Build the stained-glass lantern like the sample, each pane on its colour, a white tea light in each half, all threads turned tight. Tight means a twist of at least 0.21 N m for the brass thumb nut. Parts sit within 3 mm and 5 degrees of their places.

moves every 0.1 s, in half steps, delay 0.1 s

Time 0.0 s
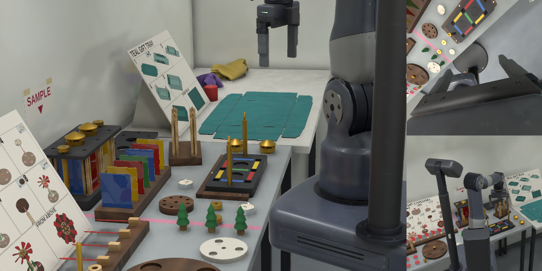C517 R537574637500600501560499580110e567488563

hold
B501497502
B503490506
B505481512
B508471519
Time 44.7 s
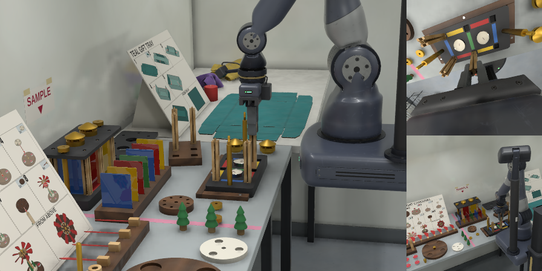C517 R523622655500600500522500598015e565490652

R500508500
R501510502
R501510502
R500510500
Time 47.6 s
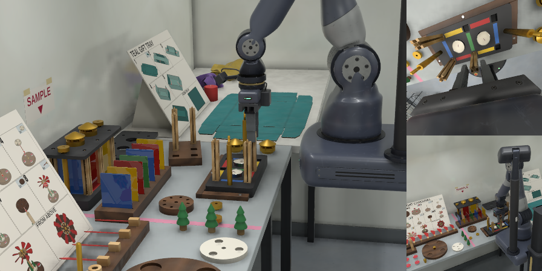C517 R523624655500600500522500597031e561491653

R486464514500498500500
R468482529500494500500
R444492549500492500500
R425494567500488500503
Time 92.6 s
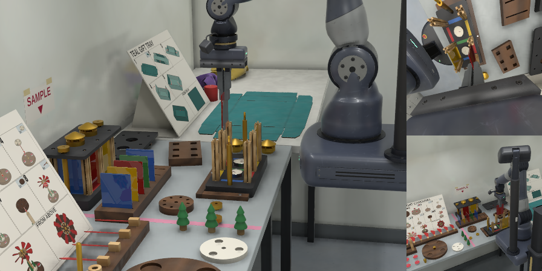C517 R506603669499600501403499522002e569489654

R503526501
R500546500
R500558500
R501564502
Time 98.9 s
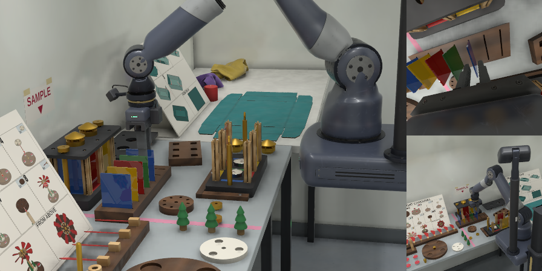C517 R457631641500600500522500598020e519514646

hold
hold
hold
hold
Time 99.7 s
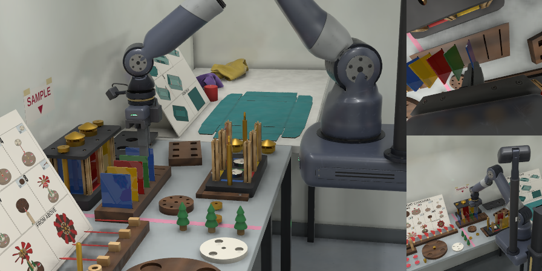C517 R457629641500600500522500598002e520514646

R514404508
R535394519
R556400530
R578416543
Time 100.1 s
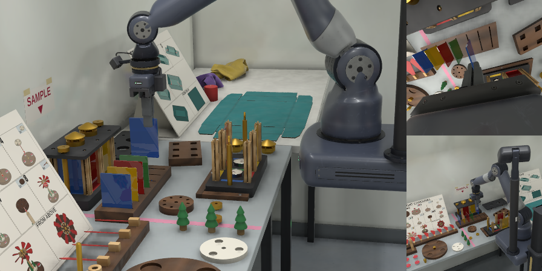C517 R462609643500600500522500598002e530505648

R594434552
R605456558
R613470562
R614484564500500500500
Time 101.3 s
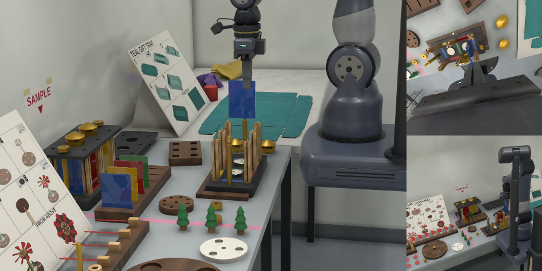C517 R521598675500600500522500598002e584488651

hold
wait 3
R498502501
hold
hold
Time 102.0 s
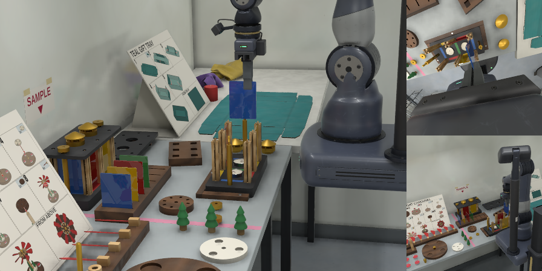C517 R521598675500600500522500598002e584488651

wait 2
R500502500
R500506500
R501508502
R501508502
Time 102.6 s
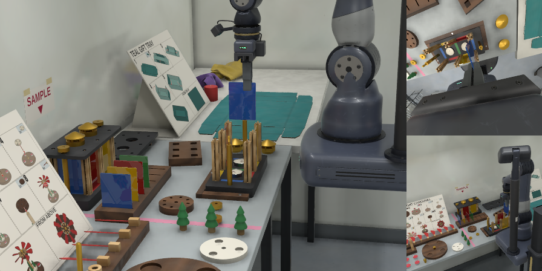C517 R521599675500600500522500598002e583488651

R500508500
R500508500
R502508499
R503508501
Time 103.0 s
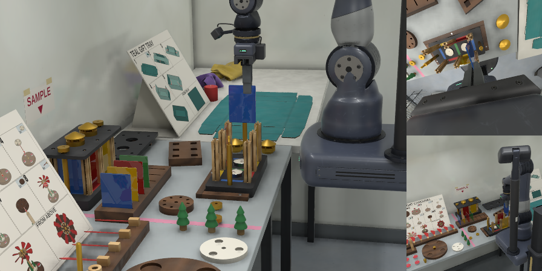C517 R521601675500600500522500598002e581488652

R501508502
R498508501
R500506500
hold
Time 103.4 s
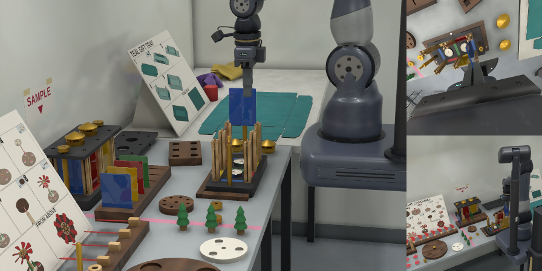C517 R521603675500600500522500598002e580488652

hold
hold
R500510500
R500524500
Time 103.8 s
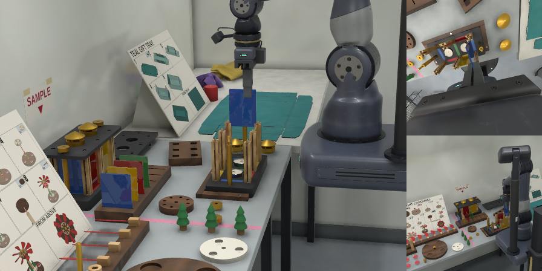C517 R521604675500600500522500598002e580488652

R501544502
R501560502
R500566500
R500564500
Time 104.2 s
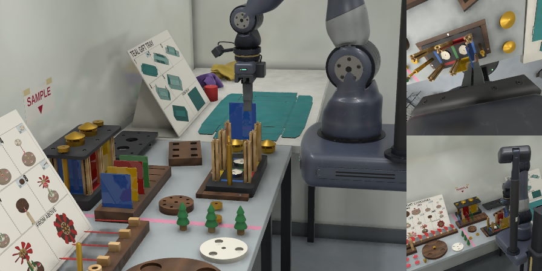C517 R521614675500600500522500598002e572489656

R500550500
R503538501
R503524501
R500516500
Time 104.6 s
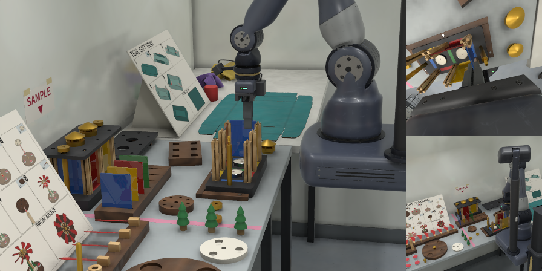C517 R521625675500600500522500598002e560492660

hold
hold
hold
R501500502500500500511
hold
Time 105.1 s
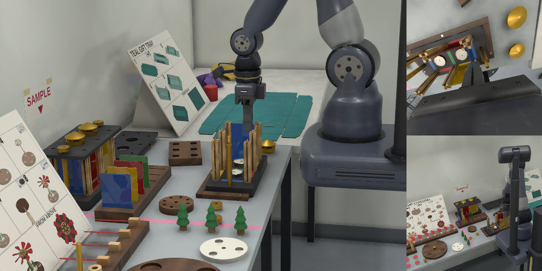C517 R521626675500600500522500598002e557492661

hold
hold
hold
hold
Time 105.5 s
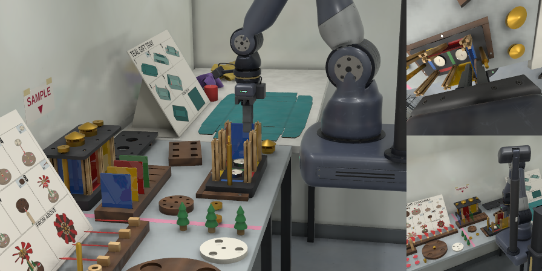C517 R521626676500600500522500598013e557492662

hold
hold
R502482499
R500466500
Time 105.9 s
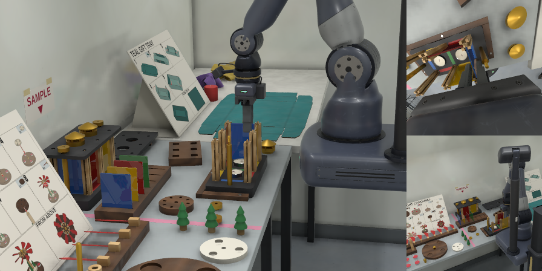C517 R521626676500600500522500598013e557492662

R494460496
R486462490500500500503
R458470473
R427478455500500500504
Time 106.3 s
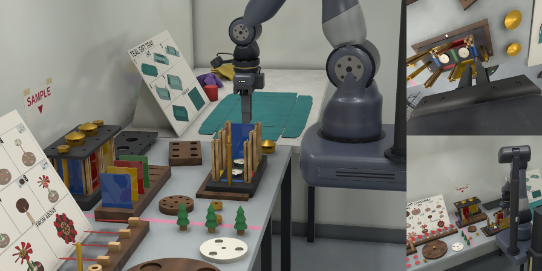C517 R520619674500600501522500598013e565490658

R405490440
R393498431
R384506426
R384508426
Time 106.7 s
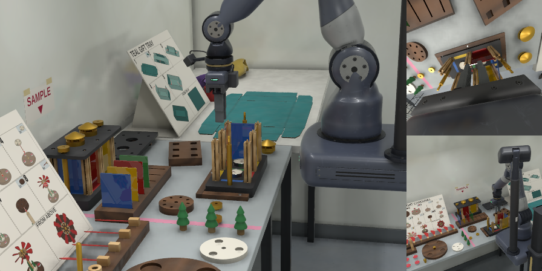C517 R500616662500600501522499598017e555493655

R384512426
R385514428498500501503
R384516426
R387518427
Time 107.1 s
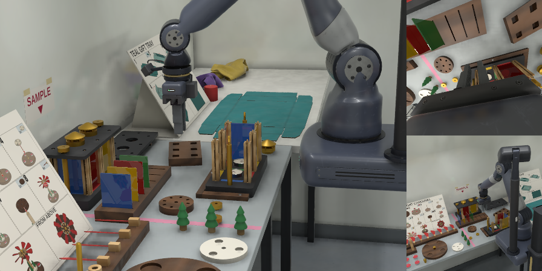C517 R475618647501600501522499598020e536501649

R404518438
R427516453
R456512474
R479506489
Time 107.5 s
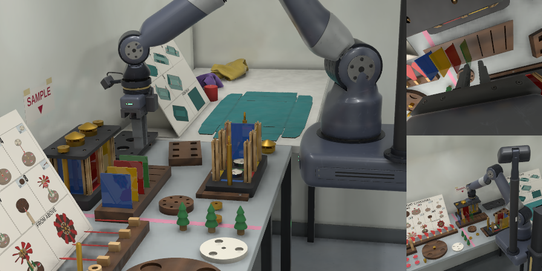C517 R454622633501600501522499598020e521512643

hold
R501500502
hold
hold
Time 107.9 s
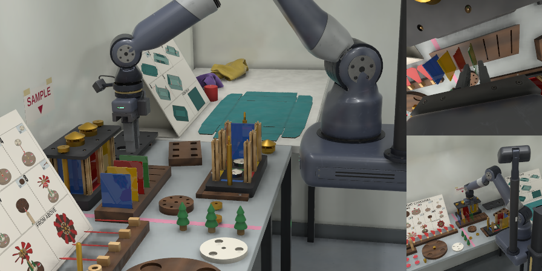C517 R451623631500600500522500598020e519515642

R503498501
hold
R503496501
R505496502
hold
R503498501
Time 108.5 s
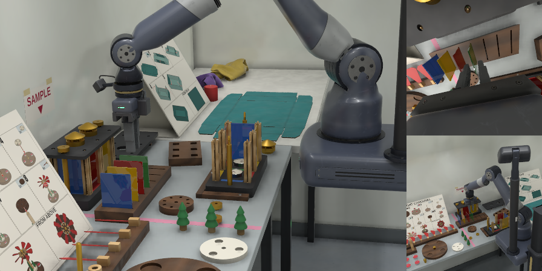C517 R452622632500600500522500598020e520514642

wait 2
R502506499
R501516497
R501526497
R500530500
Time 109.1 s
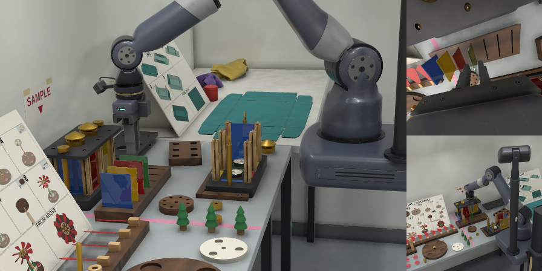C517 R452624631500600500522500598020e519515642

R501526502
R503520501
R503510501
hold
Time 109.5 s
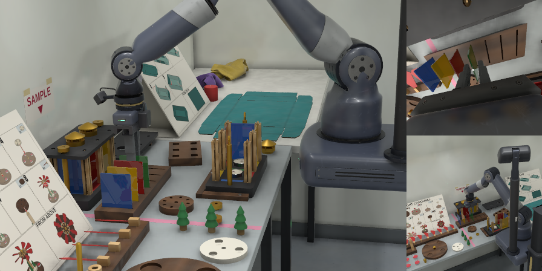C517 R451630631500600500522500598020e516518641

R503498501
R503498501500500500480
hold
hold
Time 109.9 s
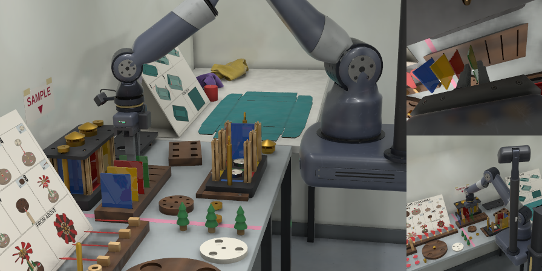C517 R452631631500600500522500598014e516518641

hold
hold
hold
R503484501
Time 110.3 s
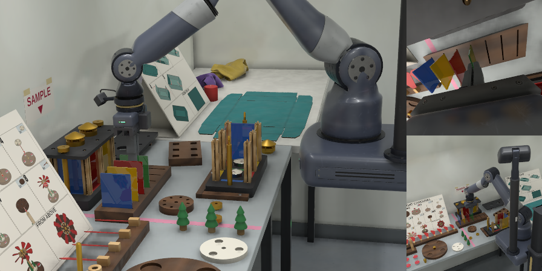C517 R452631631500600500522500598002e516518641

R503464501
R505438502
R513416506
R536408516
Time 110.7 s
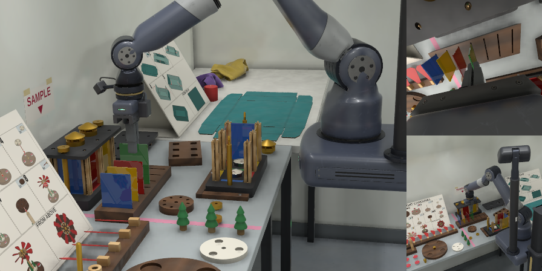C517 R452621631500600500522500598002e519515642

R559414527
R582426535
R600440544
R610454548
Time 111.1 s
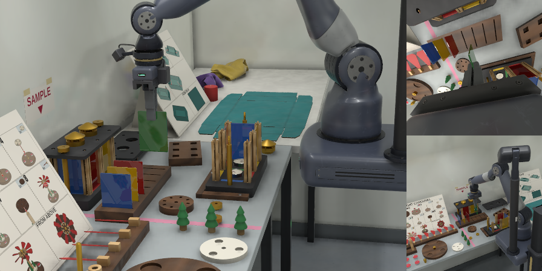C517 R466604637500600500522500598002e535502645

R613468549
R613478549
R613484549
R613492549
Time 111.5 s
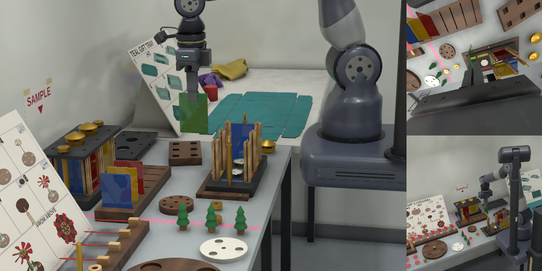C517 R490597647500600500522500598002e557492650

R608498547500502500500
R588502540
R561506526
R532508516
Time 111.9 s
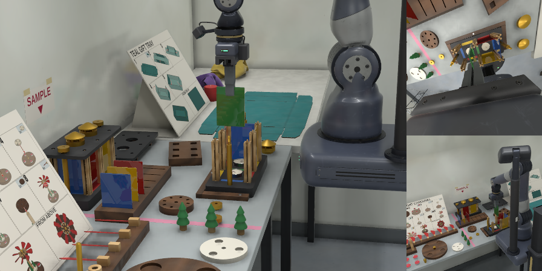C517 R511597656499600500523501597002e578488651

R511506507
R503504501
hold
hold
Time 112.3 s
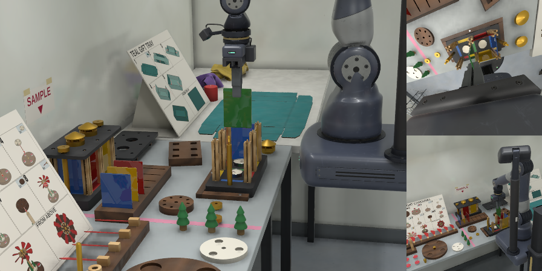C517 R514598657500600500522500597002e581488651

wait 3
R498500501
hold
hold
R501500502
hold
hold
R498502501
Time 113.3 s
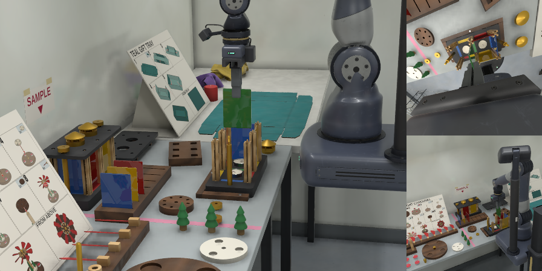C517 R514599657500600500522500597002e580488651

R498506501
R501508502499498498500
R501508502
R501508502500500500500
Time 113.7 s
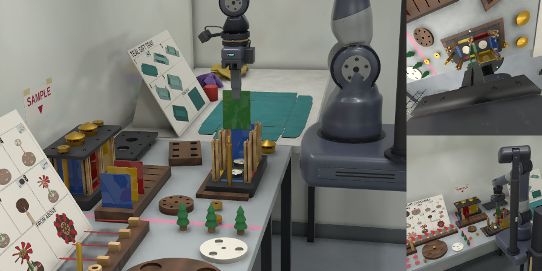C517 R513600657500600500522500598002e579488652

R500508500
R500508500
R500510500
R503510501
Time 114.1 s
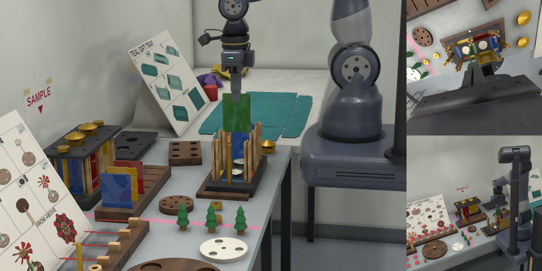C517 R513602657500600500522500598002e577488652

R503508501
hold
hold
hold
